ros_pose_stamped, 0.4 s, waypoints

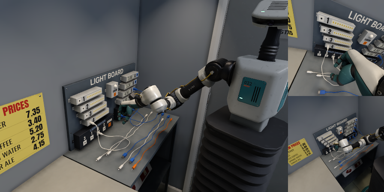R 364 -476 214, 32 -11 -94, -2 -99 11, 11, tips 15 28 124, 15 65 126, 7 44 75, -10 40 66, -22 39 60. Base. Camera 900 193 701, -66 -65 -38, -71 70 6
pose: {position: {x: 0.3644, y: -0.4762, z: 0.2140}, orientation: {x: 0.985, y: 0.000, z: 0.161, w: 0.057}}
gripper: {position: 0.0109}
thumb: {thumb_x: 0.0149, thumb_y: 0.0283, thumb_z: 0.1243}
index: {index_x: 0.0154, index_y: 0.0649, index_z: 0.1256}
middle: {middle_x: 0.0066, middle_y: 0.0435, middle_z: 0.0748}
ring: {ring_x: -0.0100, ring_y: 0.0404, ring_z: 0.0661}
little: {little_x: -0.0216, little_y: 0.0394, little_z: 0.0595}
base: {forward: 0.0000, left: 0.0000, turn_left: 0.000}

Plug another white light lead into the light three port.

pose: {position: {x: 0.3984, y: -0.4564, z: 0.1567}, orientation: {x: 0.987, y: 0.065, z: 0.139, w: 0.043}}
gripper: {position: 0.0111}
thumb: {thumb_x: 0.0155, thumb_y: 0.0282, thumb_z: 0.1240}
index: {index_x: 0.0152, index_y: 0.0652, index_z: 0.1252}
middle: {middle_x: 0.0065, middle_y: 0.0434, middle_z: 0.0748}
ring: {ring_x: -0.0100, ring_y: 0.0405, ring_z: 0.0662}
little: {little_x: -0.0214, little_y: 0.0394, little_z: 0.0596}
